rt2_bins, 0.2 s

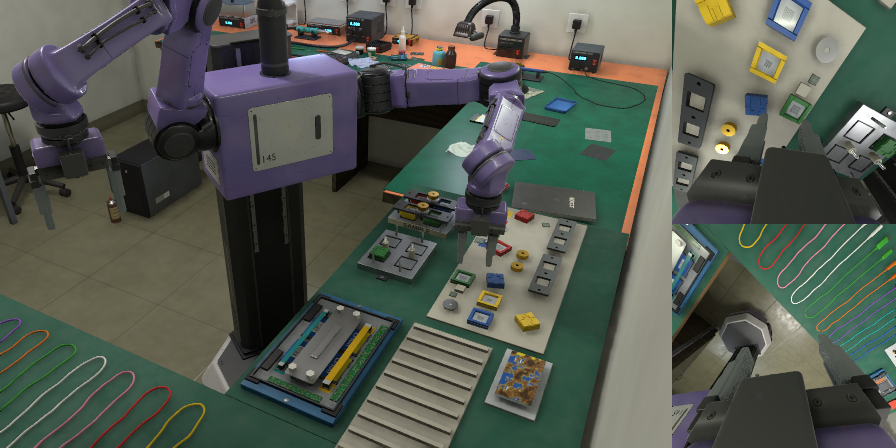R 365 -459 1090, 0 0 -100, 0 -100 0, 94. L 509 223 860, 0 0 -100, -65 -76 0, 45. Base. Camera 1260 -489 1563, -75 40 -53, 47 88 -1

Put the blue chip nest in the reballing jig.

0 128 128 128 128 128 128 0 141 139 123 128 128 135 132 128 128 128
